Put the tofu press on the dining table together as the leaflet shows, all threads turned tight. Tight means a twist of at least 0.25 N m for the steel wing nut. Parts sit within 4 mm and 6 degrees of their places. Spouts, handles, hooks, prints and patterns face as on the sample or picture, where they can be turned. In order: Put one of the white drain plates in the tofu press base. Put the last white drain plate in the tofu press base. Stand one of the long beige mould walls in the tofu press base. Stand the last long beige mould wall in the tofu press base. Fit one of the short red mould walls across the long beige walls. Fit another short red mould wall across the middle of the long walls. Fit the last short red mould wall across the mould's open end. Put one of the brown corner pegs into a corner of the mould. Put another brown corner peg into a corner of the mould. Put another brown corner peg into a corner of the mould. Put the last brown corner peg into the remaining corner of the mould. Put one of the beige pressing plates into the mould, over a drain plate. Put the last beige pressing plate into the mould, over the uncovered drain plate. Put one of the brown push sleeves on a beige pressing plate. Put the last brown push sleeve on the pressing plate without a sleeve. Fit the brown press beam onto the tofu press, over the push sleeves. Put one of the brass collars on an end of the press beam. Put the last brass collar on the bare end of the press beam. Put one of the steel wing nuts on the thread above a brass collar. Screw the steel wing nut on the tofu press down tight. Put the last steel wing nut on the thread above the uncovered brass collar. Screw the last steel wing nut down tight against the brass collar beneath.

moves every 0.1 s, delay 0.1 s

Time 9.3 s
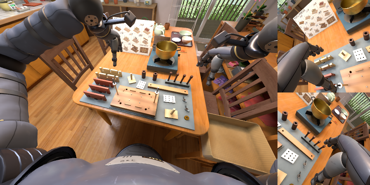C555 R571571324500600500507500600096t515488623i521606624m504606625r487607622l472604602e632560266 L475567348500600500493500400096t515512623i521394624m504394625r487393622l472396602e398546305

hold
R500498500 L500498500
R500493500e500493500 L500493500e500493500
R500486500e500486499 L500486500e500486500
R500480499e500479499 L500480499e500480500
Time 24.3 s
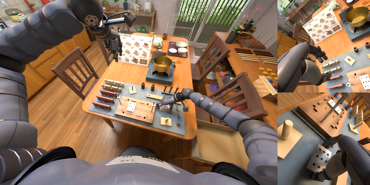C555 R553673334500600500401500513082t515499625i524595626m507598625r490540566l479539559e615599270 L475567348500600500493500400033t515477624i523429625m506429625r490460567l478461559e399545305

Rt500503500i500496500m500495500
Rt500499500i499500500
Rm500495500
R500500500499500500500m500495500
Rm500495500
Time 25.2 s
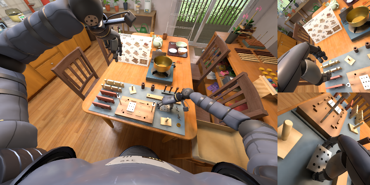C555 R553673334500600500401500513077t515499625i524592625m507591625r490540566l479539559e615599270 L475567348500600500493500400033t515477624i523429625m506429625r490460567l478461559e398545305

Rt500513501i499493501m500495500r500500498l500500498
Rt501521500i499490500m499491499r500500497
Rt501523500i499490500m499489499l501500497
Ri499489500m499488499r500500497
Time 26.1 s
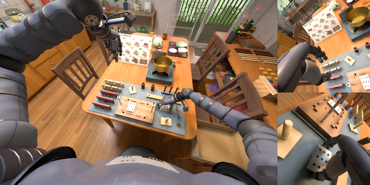C555 R553673334500600500401500513072t515502624i524589625m507589625r490540560l479540555e615599270 L475567348500600500493500400033t515477624i523429625m506429625r490460567l478461559e398545305

R499487501r500501497l500501498
R497474503500503500500
R489463508500510500500
R480458513500517500500r499501499l500501499
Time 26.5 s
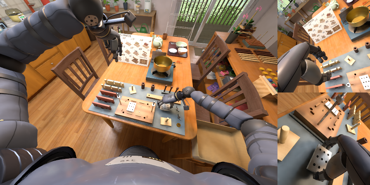C555 R552667335500600500401500515072t515502624i524589625m507589625r491541557l479541552e616597270 L475567348500600500493500400033t515477624i523429625m506429625r490460567l478461559e398545305

R473459516500524500500
R467464517500530500500
R464470514500533500500t501523500r500502499
R464475510500534500500e482511513
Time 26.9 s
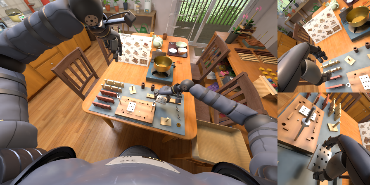C555 R541650341501600500412501548072t515502624i524589625m507589625r490542556l478542551e616592274 L475567348500600500493500400033t515477624i523429625m506429625r490460567l478461559e398545305

R464478504500535501500
R464481499500535501500
R465486494500535500500
R466491489500535500500
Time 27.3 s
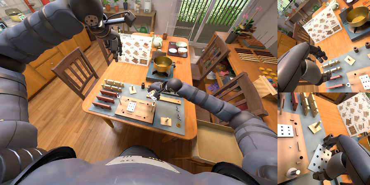C555 R525640343500600499448500585072t515502625i524589625m507589625r490543556l478542551e606598280 L475567348500600500493500400033t515477624i523429625m506429625r490460567l478461559e398545305

R467499483500535500500
R469508478500533499500
R473519477500528499500e455523501
R478530479500523499500e464521494
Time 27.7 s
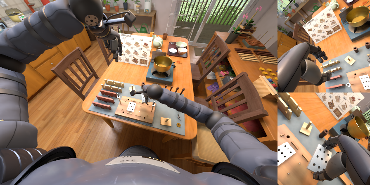C555 R511639336499600500497500600072t515502625i524589625m507589625r490543556l478542551e587610284 L475567348500600500493500400033t515477624i523429625m506429625r490460567l478461559e399545305

R486540484499516500500e475520488
R492544489499510500500e485517485
R496538494e492512488
R498527498500501500500e497507492
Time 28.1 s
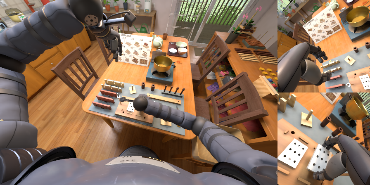C555 R504655329500600500523500597072t515502625i524589625m507589625r490543556l478542551e575618280 L475567348500600500493500400033t515477624i523429625m506429625r490460567l478461559e399545305

R500514500
hold
hold
hold
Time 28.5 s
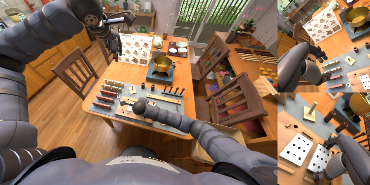C555 R504662329500600500524500597072t515502625i524589625m507589625r490543556l478542551e574620278 L475567348500600500493500400033t515477624i523429625m506429625r490460567l478461559e399545305

R500500499
R500503499
R500505500500501500500
R500505500
R500505500
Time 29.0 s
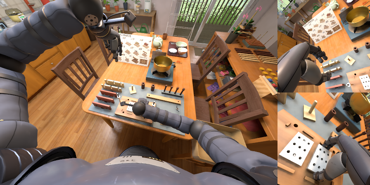C555 R504664329500600500525500597072t515502625i524589625m507589625r490543556l478542551e574620277 L475567348500600500493500400033t515477624i523429625m506429625r490460567l478461559e398545305

R501505500
R501504499
hold
hold
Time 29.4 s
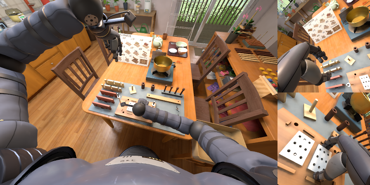C555 R504665329500600500525500597072t515502625i524589625m507589625r490543556l478542551e574621277 L475567348500600500493500400033t515477624i523429625m506429625r490460567l478461559e399545305

R500501500
hold
Rt501511501i500495501m500494500 L498500502
R500500500t500501500i500500501m500499500 L495501507500501500500
R500499500t500499500i500502500m500502500 L491510513
R500499500t500497500i500503499m500503500 L487524520500502500500
